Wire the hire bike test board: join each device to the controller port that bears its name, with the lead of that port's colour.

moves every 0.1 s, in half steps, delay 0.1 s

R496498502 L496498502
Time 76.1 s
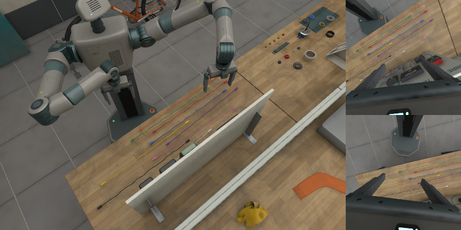C561 R423780428500600500596500528128e357718376 L556759431500600500596500528128e551691517

B500501505
B500504517
L499498504 B500507534
B499510549
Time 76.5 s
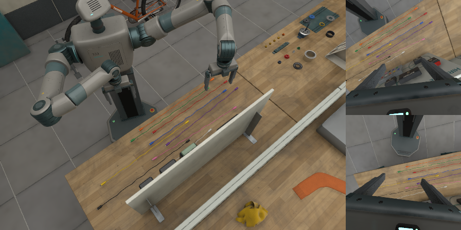C561 R426780429500600500595500531128e360718375 L559758437500600500595500531128e552691520

B498512560
B498513566
R498498504 B499514567
B499513564
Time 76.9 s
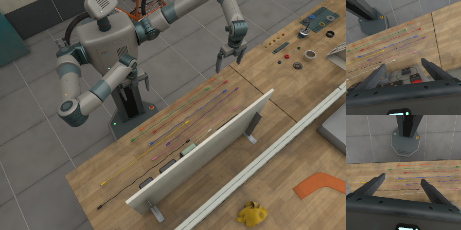C561 R447780439500600500588500548128e389718374 L576759471500600500588500548128e553691549

B499511555
B499508543
B500505527
B500502512
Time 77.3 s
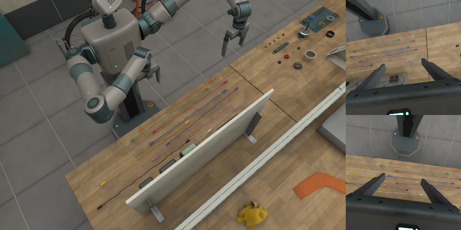C561 R462780450500600500579500561128e416718376 L584759501500600500580500561128e549691577

hold
hold
hold
hold
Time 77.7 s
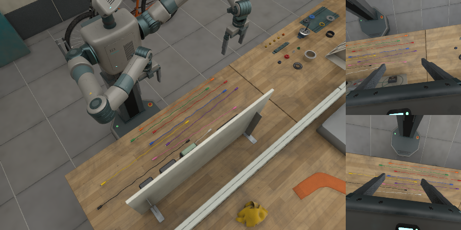C561 R462780449500600500579500562128e419718377 L584759502500600500579500561128e548690580

hold
R496504502 L496504502
R495518498e499522498 L496516500e501516493
R495538498e499542498 L495534498e501536493
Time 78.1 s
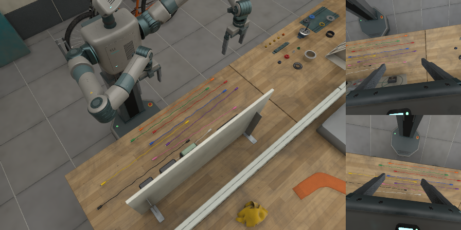C561 R462780450500600500579500562128e420718377 L584759503500600500579500562128e549691580

R495554498e500558500 L495550498e502554495
R498558501e502562499 L496558500e502560495
R498552501e500558500 L496554502e502558495
R498538501e500544500 L496538502e502544495
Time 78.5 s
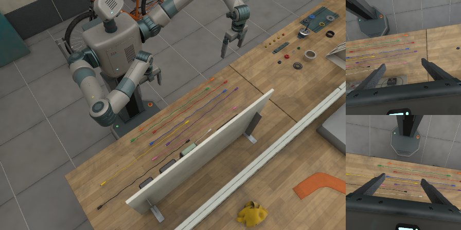C561 R462788450500600500579500562128e419726377 L584766502500600500579500561128e549698580

R496520502 L496518502e502524495
hold
hold
hold
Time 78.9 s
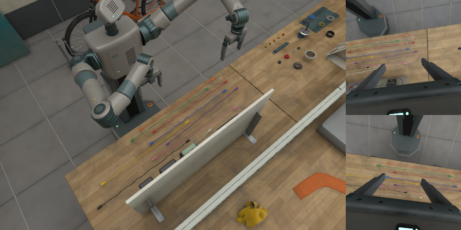C561 R462792450500600500579500562128e419730377 L584771502500600500579500561128e549703580

hold
hold
hold
E493498
E471493
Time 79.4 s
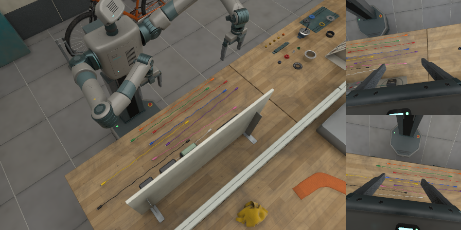C561 R462793450500600500579500562128e420731377 L584771502500600500579500561128e549703580

E441487
E418482
E413481
E432484
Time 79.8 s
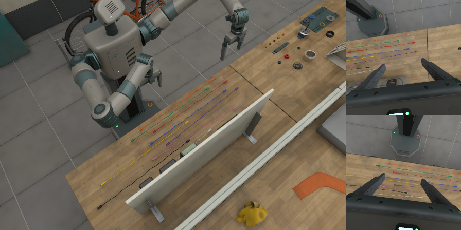C561 R462793450500600500579500562128e420731377 L584771502500600500579500561128e549703580

hold
hold
hold
hold
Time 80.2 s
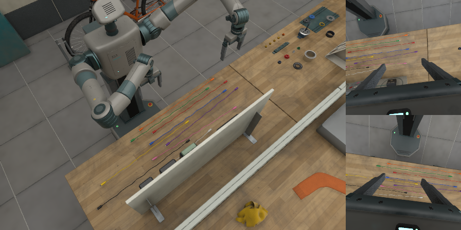C561 R462793450500600500579500562128e419731377 L584771502500600500579500561128e549703580

hold
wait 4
L499498502498500499500
hold
L500498503497500497500e497500503
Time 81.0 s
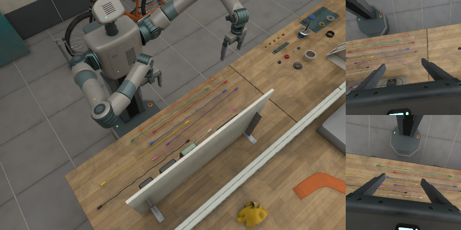C561 R462793450500600500579500562128e420731377 L584771502500600500579500561128e549703580

L502498504495500496500e496498505
L503498505494498498500e495500509
L503496505493498496500e494500510
L505498507493498496500
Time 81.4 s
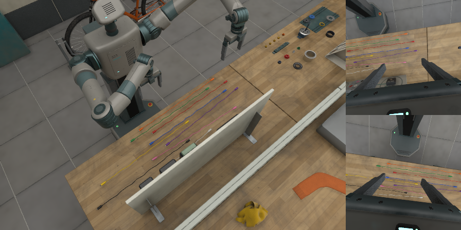C561 R462793450500600500579500562128e420731377 L585771503501600497579501562128e548703582

L505498507491498495500e493502518
L508498506490500494500e492502519
L509498508490500494500e490500521
L509498508490500494500e491504523
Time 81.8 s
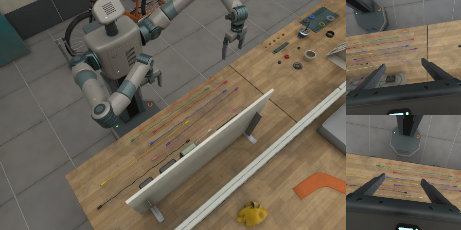C561 R462793450500600500579500562128e419731377 L587771504504600492578502562128e546704585

L509498508488498492500e489506525
L510500506485498493500e490508528
L510500506485498493500e488510529
L509500505484498491500e488512532
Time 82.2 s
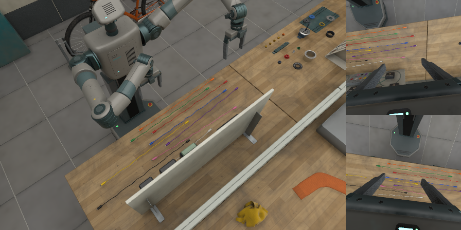C561 R462793450500600500579500562128e419731377 L589772505508599485578503563128e545705590

L509500505484500491500e488514532
L509500502481500492500e487518534
L510502501481500492500e487520534
L508502499479500490500e487522534
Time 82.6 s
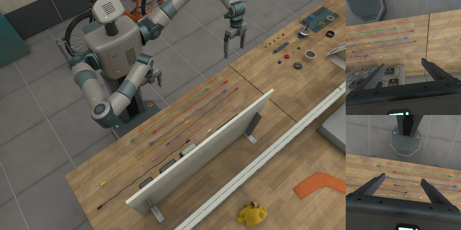C561 R462793450500600500579500562128e419731377 L591772505512596476578506562128e542707596

L508502496478500492500e489524535
L507502495477502491500e489528535
L505502491477502491500e489530535
L505502488477502491500e490534533
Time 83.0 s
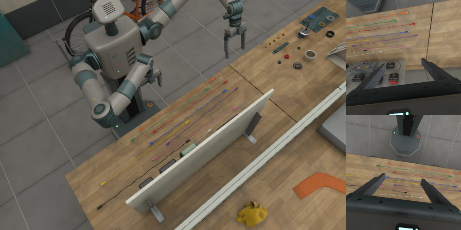C561 R462793450500600500579500562128e419731377 L593773505516592464578510561128e540711602

L503500484475504489500e491536532
L500500479474504491500
L497498476472504490500
L496494471473506488500
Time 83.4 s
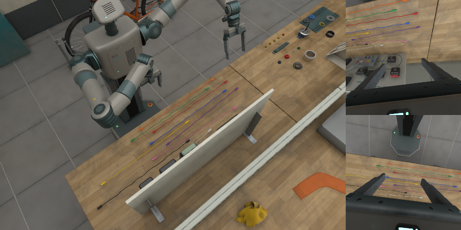C561 R462793450500600500579500562128e419731377 L594773502520585452580514558128e538716608

L501486464473512480500e498548524
L512470458474520465500e502550520
L520450452473528448500e500554521
L522430446475534434500e501550517
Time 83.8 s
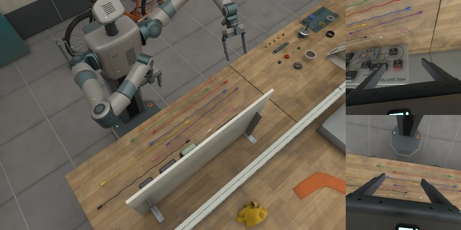C561 R462793450500600500579500562128e419731377 L595771496526574438586511550128e536723612

L516416440476536427500e504552514
L508404438476536420500e505554512
L499398436477536415500e509552505
L495408444484534410500e509550505
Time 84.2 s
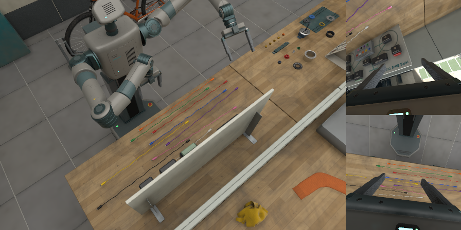C561 R462793450500600500579500562128e419731377 L598758487538552423593481532128e536731615

L496430452491530411500e510542501
L494452461498526412500e510536498
L489468464501526415500e510528495
L476476464505526417500e510526495
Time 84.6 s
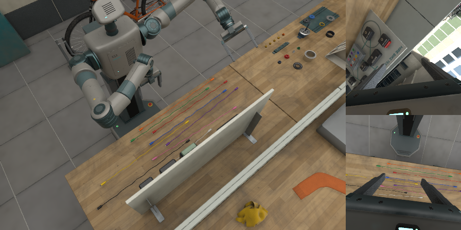C561 R462793450500600500579500562128e419731377 L598748479544528414577440519128e538737616

L463480463506528419500e511528493
L449484462506528419500e511528493
L434488460506532419500e511530493
L421496457506534419500e512526492
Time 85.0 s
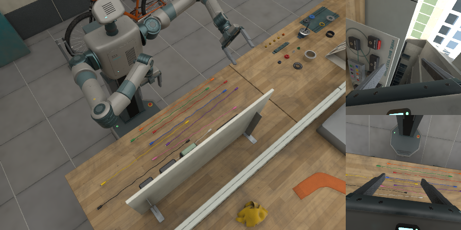C561 R462793450500600500579500562128e419731377 L593745473539512409545411508128e539741615

L408504456508536420500
L399512459508538420500
L389520461509540418500
L376524458508544413500
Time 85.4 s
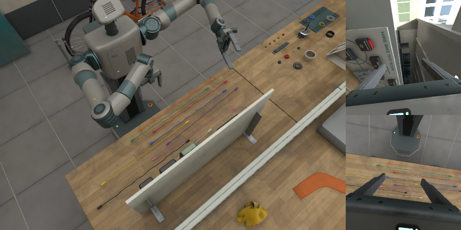C561 R462793450500600500579500562128e419731377 L580746467523502403502400499128e540745614

L360528452506550403500
L347534446503556395500
L337542448499562387500
L335554457496564384500
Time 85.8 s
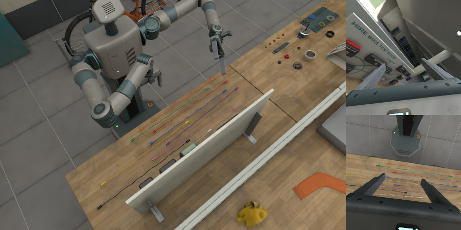C561 R462793450500600500579500562128e419731377 L558751459496500400451413502128e544749611

L338566468493566384500
L348578481494568387500
Re499502502 L359588493491568390500e542512436
L376598505490568392500e539506436
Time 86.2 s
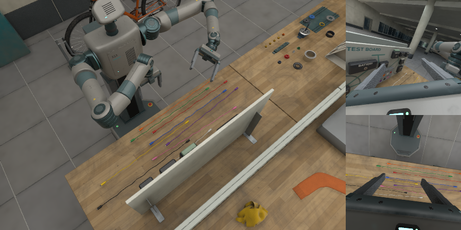C561 R462793450500600500579500562128e419731377 L533761454463509407414459530128e550753602

L386608514488570390500e539496436
Re498500499 L397620523489576386500e538486430
L420620529491574393500e533480433
L446614536493570403500e529480441
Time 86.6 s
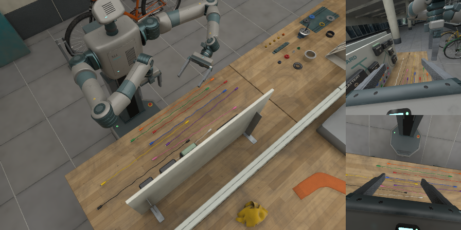C561 R462793450500600500579500562128e419730377 L518775455445528421419504558128e556753593

L468610538494568408500e525474443
L486604541494566414500e522472446
L503598542496566418500e521470447
L519590542499562423500e517468452
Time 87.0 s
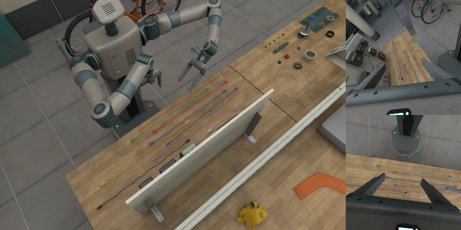C561 R462793450500600500579500562128e419730377 L512795461441558444464544583128e560750584

L530582541501560428500e516468453
L543574539504556430500e515470455
L554562538507552436500e512466458
L564554539512548439500e511466459
